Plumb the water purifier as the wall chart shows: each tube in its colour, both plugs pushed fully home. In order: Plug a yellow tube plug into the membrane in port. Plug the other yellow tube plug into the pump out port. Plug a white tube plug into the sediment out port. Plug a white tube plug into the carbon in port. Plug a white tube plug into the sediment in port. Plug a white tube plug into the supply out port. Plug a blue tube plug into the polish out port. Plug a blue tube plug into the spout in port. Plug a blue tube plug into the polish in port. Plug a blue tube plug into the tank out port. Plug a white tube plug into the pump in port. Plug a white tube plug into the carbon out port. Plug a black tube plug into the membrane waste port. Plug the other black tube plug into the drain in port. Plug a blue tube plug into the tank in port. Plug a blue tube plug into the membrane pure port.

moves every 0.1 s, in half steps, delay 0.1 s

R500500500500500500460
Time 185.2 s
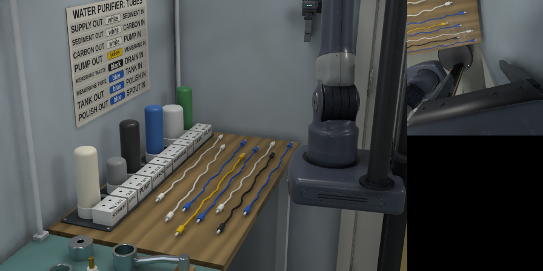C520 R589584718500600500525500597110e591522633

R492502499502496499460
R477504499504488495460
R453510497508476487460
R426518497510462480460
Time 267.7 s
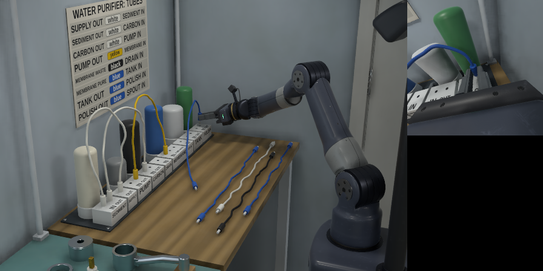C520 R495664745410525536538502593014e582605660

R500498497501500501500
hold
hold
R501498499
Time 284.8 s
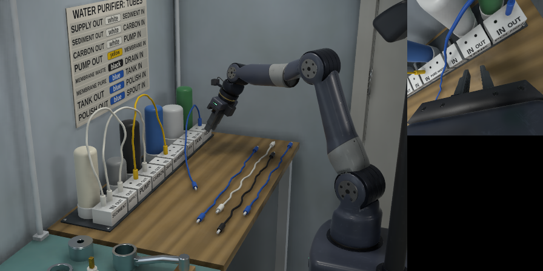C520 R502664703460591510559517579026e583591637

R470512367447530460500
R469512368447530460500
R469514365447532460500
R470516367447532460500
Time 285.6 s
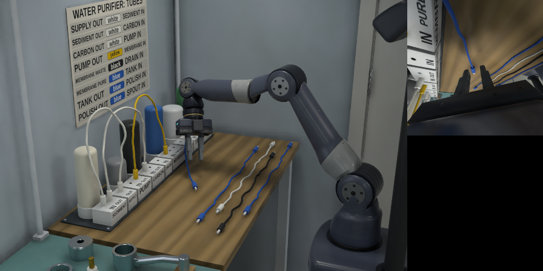C520 R491671649506584446596510527026e560603636

R492520460469518480500
R496514476482510487500
R502508487490504493500
R503504494
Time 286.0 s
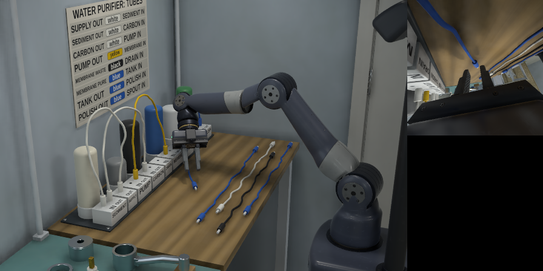C520 R489675641510571431599500515026e554609640

R501500499
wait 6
R503498500
hold
hold
R506508480
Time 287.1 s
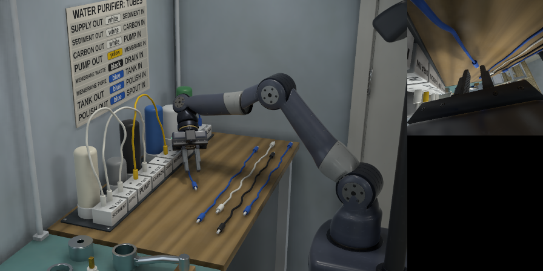C520 R489676641511570430599500515026e553610640

R509520460500498500500
R509530458
R506534469
R504524482
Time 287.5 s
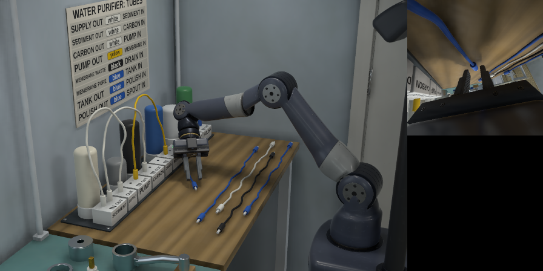C520 R491681634511570430599500516026e553608637

R501510493
R501502499
hold
hold
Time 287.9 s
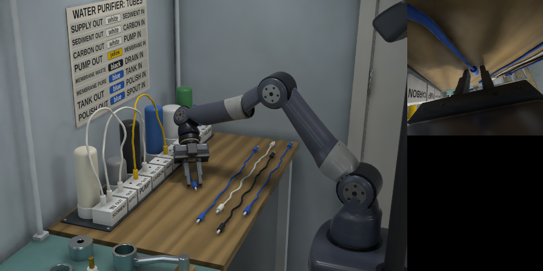C520 R491684632511570430599500516026e553608636

R501498501501500501474
hold
R503498500
hold
hold
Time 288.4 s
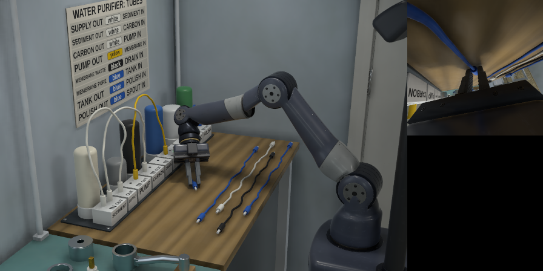C520 R491684632511571430599500516014e553608636

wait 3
R501486501
R503472506
R504452518503498503500
R505438537510494507500
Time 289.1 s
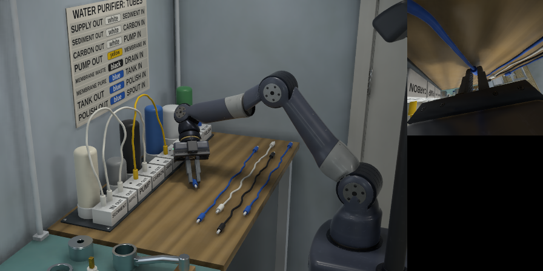C520 R491682632511571430599500516014e554607636

R508438559521486516500
R509446578534478526500
R509460589543474533500
R509468592546472536500
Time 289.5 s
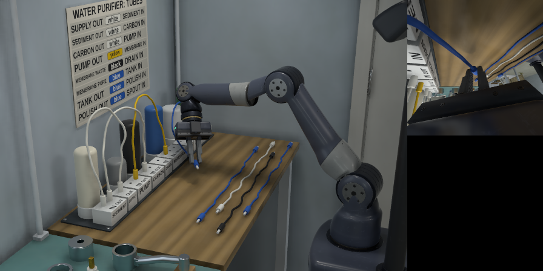C520 R492668645508582443596509526014e559603636

R509474595548470537500
R507480599551470537500
R503484600551470537500
R498486600551470537500
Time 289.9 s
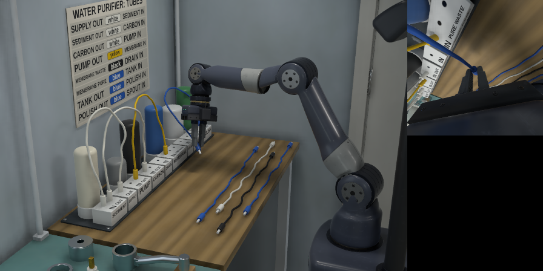C520 R493663666491596475583521551014e568596633

R489490600552470539500
R478494597550470540500
R465502587549470539500
R455508574549472539500
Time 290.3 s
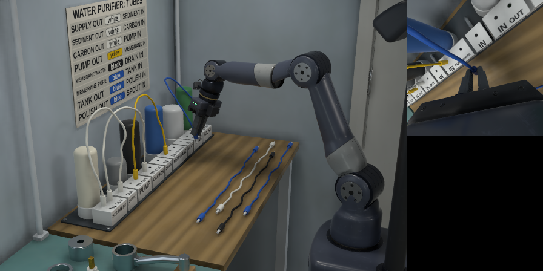C520 R490660687465594505562519576014e576592632

R457510553545474534500
R463510534538478530500
R473508518528484523500
R484506510517492514500
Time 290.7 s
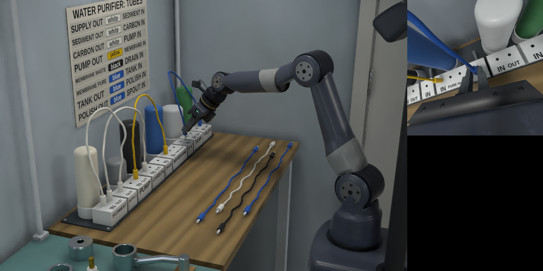C520 R480662700440577524542505591014e577591633

R491504506508496506500
hold
hold
hold
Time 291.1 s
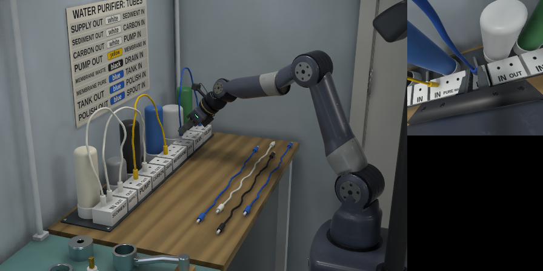C520 R478663701435571527538500593014e577592634

hold
hold
hold
hold
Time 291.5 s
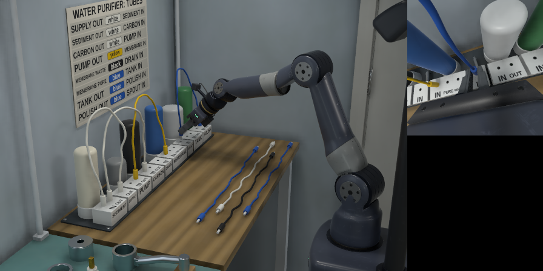C520 R478663701435571527538500593014e577592634

hold
R500502500
R499506501
R499508501
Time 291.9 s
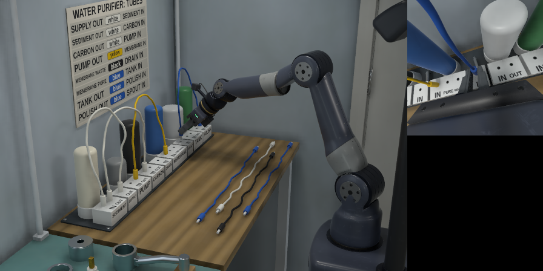C520 R478663701435571527538500593014e577592634

R500508500
R501508499
R501508499
R501508499
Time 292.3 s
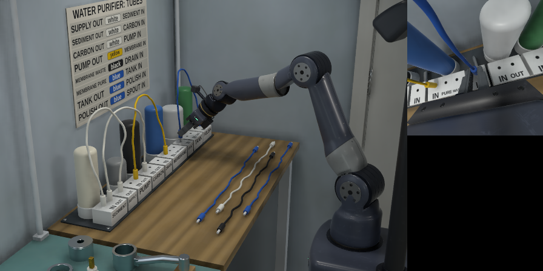C520 R477665702435571527538500593014e576592634

R501510499
hold
hold
hold
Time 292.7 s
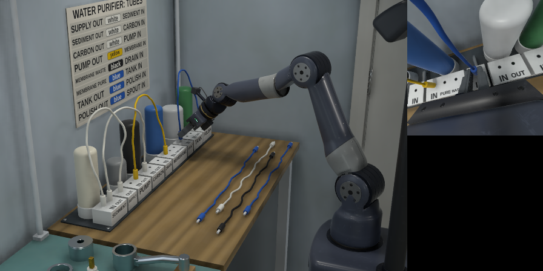C520 R477667701434570527538500592014e576592634

R500514500
R500524500
R500526500
R499530501
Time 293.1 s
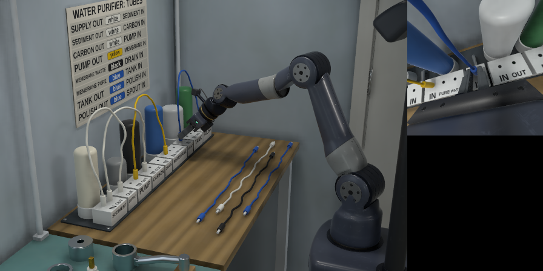C520 R477668701434570527538500592014e576593635

R499530501
R500520500
R500508500
R500498500
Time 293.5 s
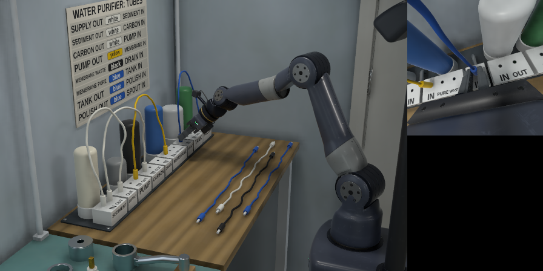C520 R477669702433569527538500593014e575593635

R501496499
hold
hold
R501496499500500500512
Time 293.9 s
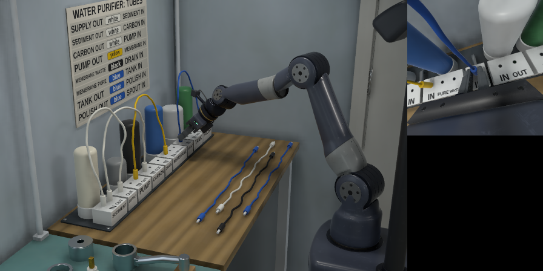C520 R477669702435571527538500592014e575593635

hold
hold
hold
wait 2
R509494497
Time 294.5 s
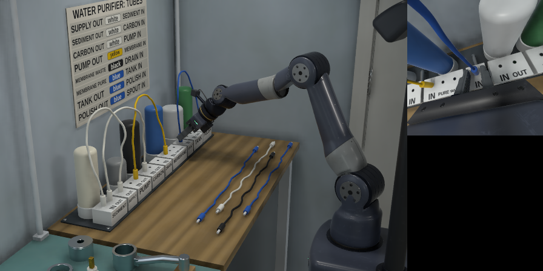C520 R477669701435571527538500592026e575593635

R518490493
R534484489501498499500
R550480485503496494500
R562480484506488483500
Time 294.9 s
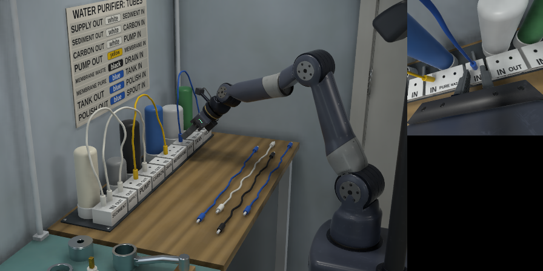C520 R483666700435571527537499593026e578591633

R569484485512476469500
R572488491517466458500
R574492495520462449500
R575500497522460445500
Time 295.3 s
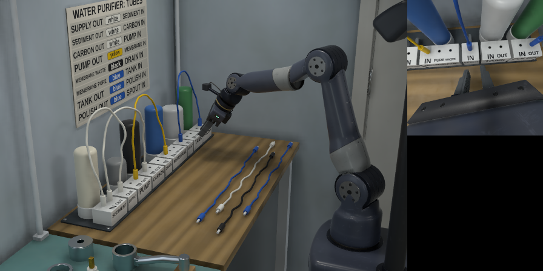C520 R498663697449583524516482597026e586587628

R575504499523458444500
R575510502523458444500
R575512505523458444500
R573514506522460445500
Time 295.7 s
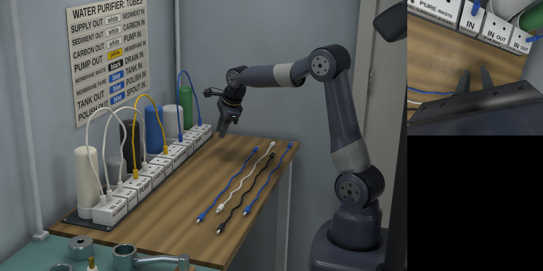C520 R514665698478593528475467591026e587586626

R571518506522460445500
R569520505523458444500
R566522505522458445500
R562526503522458445500
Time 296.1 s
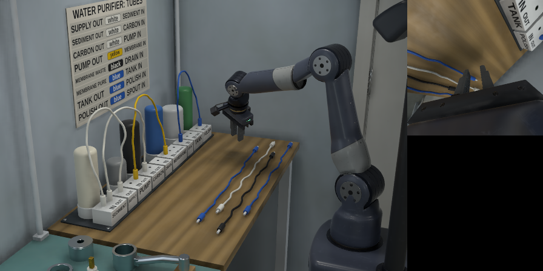C520 R529669699505591542436471571026e587585624

R554526503523460447500
R541524502522464451500
R528520500517468458500
R517514500512478472500
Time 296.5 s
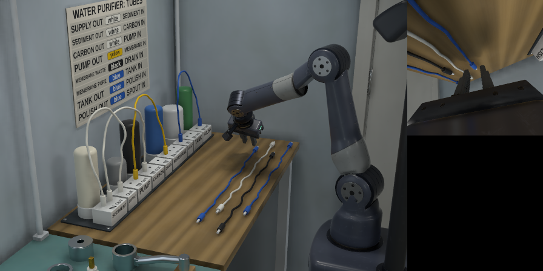C520 R540674700523577560411491545026e586585622

R511508500507488482500
R506504500
R503502500501498499500
hold
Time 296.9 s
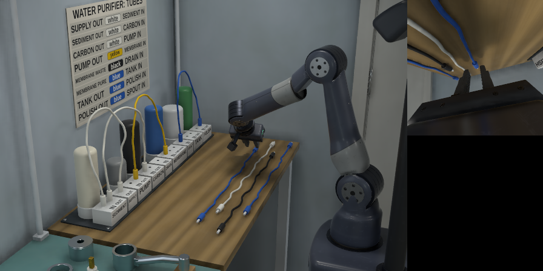C520 R541676700526571565407500537026e584586622

hold
hold
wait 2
R510510521
R517522540
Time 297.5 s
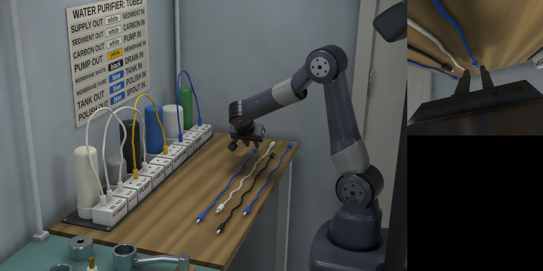C520 R542676700526571566407500537026e584586622

R518530541
R514530531
R508522517
R504512507
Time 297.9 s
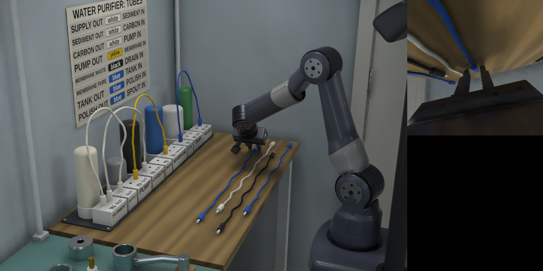C520 R545683708526571566407500537026e582588627

R501504501
hold
hold
R501498499500500500474
hold
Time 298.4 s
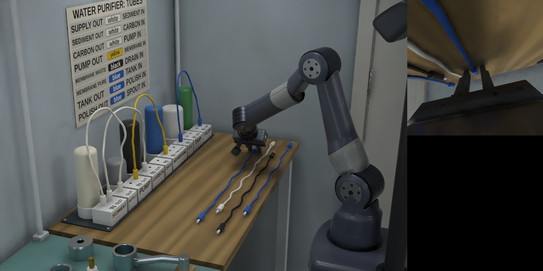C520 R545684709526571566407500537026e581588629

hold
hold
hold
hold
R501490501
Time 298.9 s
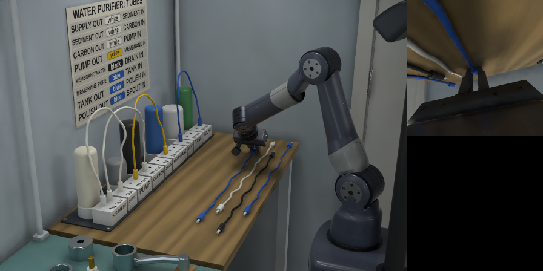C520 R545683709526571566407500537013e581588628

R499478501
R493460504499504504500
R486448511496508510500
R474444520490518524500
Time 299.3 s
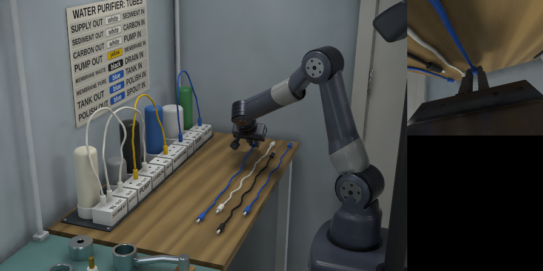C520 R544677710526572565408498539013e583587627

R463446525485528537500
R454454531483534545500
R447462535480538551500
R443470536478540552500
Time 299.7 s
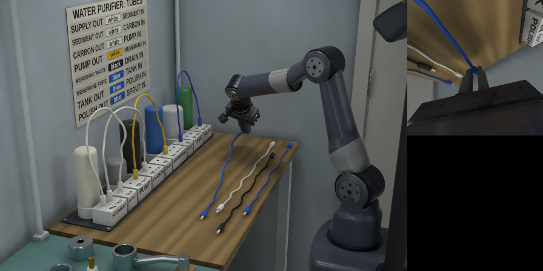C520 R535667715516585551422479559013e584588629

R442476538478540552500
R440482536478538552500
R436484537480540554500
R437488536480540554500
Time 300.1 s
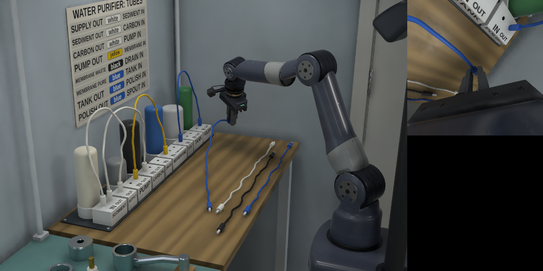C520 R522662723493594533455467583013e581592639

R435492536480540554500
R433496535480540554500
R433502532478540552500
R436506529480540554500
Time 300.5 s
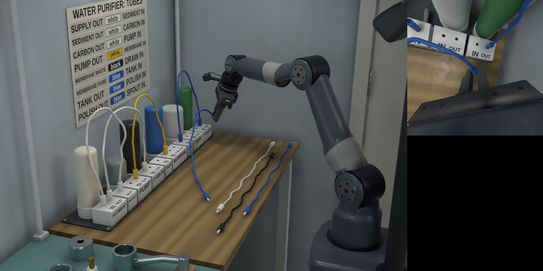C520 R507661731465590524496472596013e578598648

R442508526481538552500
R453508521483536548500
R466510514484530541500
R479506507488522531500
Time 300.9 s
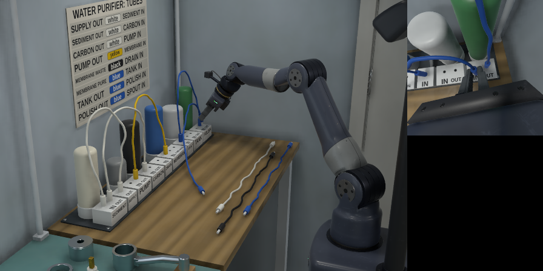C520 R496662736443579524526489596013e577601653

R487504504493514518500
hold
R499500499
hold
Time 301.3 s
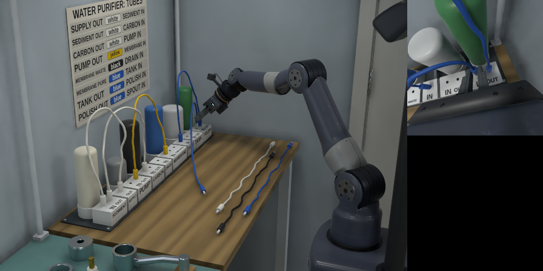C520 R492664737435571527538500592014e578602653

hold
hold
hold
hold
R499502499499500501500
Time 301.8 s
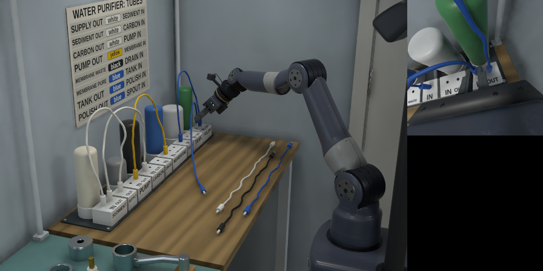C520 R492664737435571527538500593014e577602653

R499506499499500504500
R499508499
R501506499499500501500
R501506499
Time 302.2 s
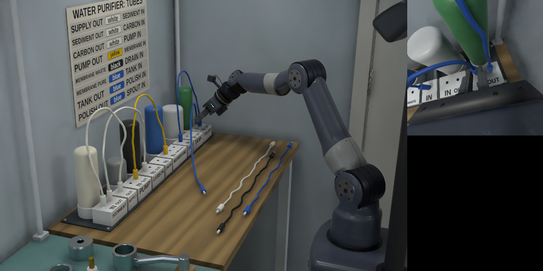C520 R491665737434570526538501593014e577602654

R501506499
R501508499
R501510499
R501512499
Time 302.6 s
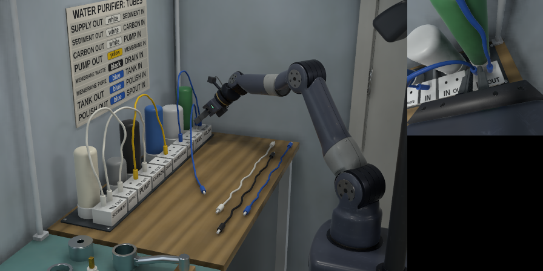C520 R491666737433569526538502592014e577602654

hold
hold
R501514499
R499522499
R499526499
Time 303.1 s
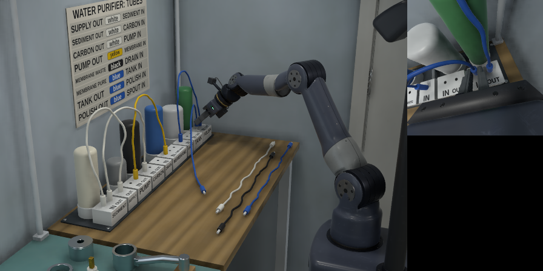C520 R491667737433569526538502593014e577603654

R499530499
R499530499
R499520499
R499508499
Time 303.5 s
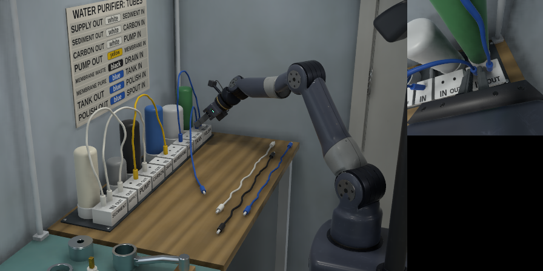C520 R491669737432569527538501592013e577603655

R500498497
R500494497
hold
hold
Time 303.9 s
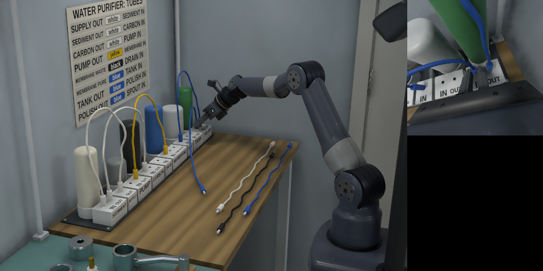C520 R491669737433570526538502592013e577603655

R501494499500500500513
hold
hold
hold
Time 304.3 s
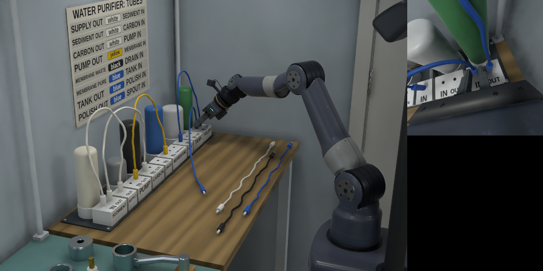C520 R491669737434570526538502592017e577603655

R501500499
hold
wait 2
R514492492
R528482481
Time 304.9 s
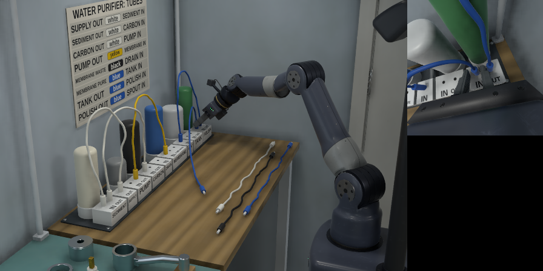C520 R491669737434570526538502592026e577603655

R546472452499502499500
R553470423496504496500
R542476394485510487500
R524490373469516477500
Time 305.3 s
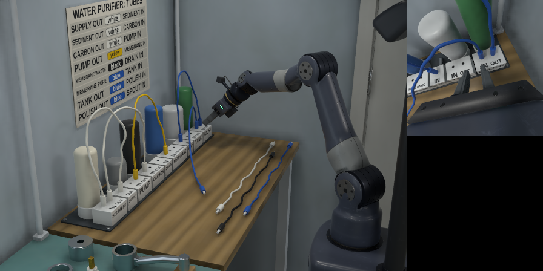C520 R501663725436572526541503591026e583594645

R506502366458522468500
R496508367452526463500
R487510367450530460500
R484512367448530458500
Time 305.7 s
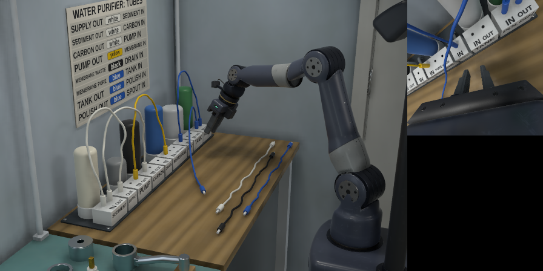C520 R502664696459591509558518579026e585588632

R483512365448530458500
R483512365448530458500
R482514367448530458500
R482516370450528460500
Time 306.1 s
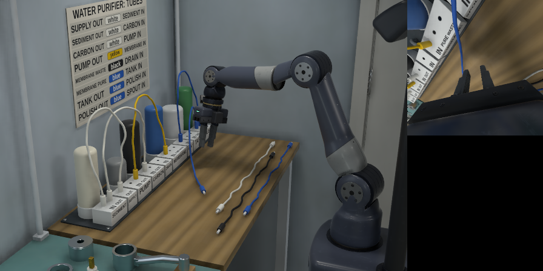C520 R499666667488597480581522555026e576591630

R484522375448528461500
R487524387448530461500
R490526412452528463500
R494524439461522468500
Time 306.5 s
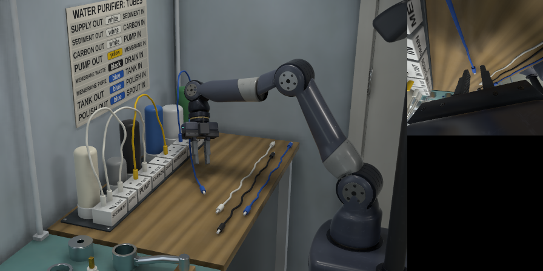C520 R496671641507584446595510529026e564598632

R498520460471516478500
R499514476482510487500
R500508489490506493500
R501504496
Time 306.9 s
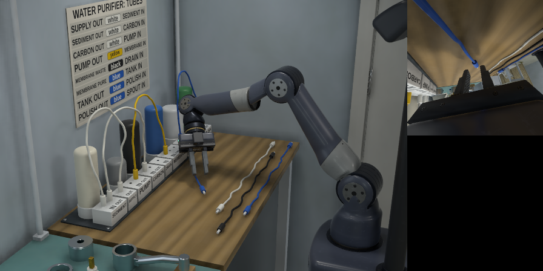C520 R495675634512571431598500518026e558603635

hold
hold
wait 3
R504508479500498500500
R510520459500496500500
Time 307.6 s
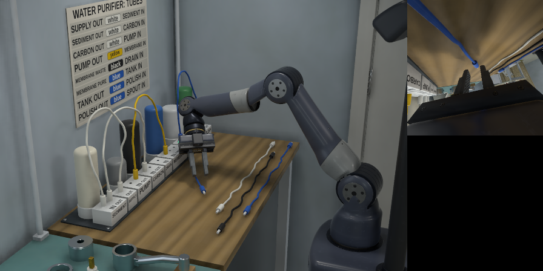C520 R495676633512571430599500517026e557604635

R509530458
R507532468
R504524482
R503512494
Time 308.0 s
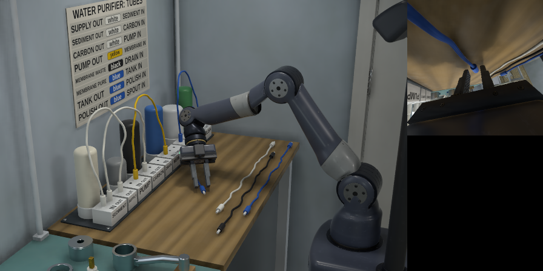C520 R497683625514570430598500519026e557603632

hold
hold
R503498500501500501474
hold
